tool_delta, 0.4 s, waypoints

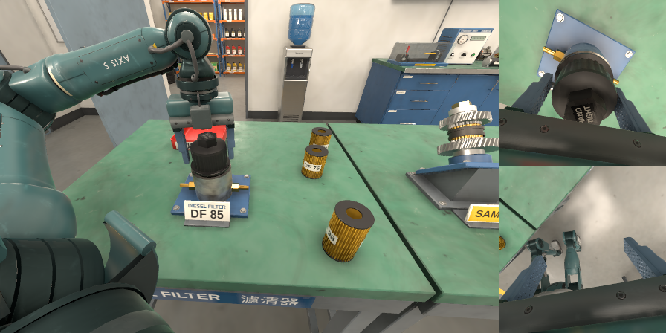R 441 88 37, 0 100 0, 83 0 -56, 110. L -87 221 346, 1 100 -1, 99 0 17, 82. Base. Head 34 36. Camera 339, 0 59 81, 100 0 0

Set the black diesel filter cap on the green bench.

R500500500 L500500500500500500481 E499500
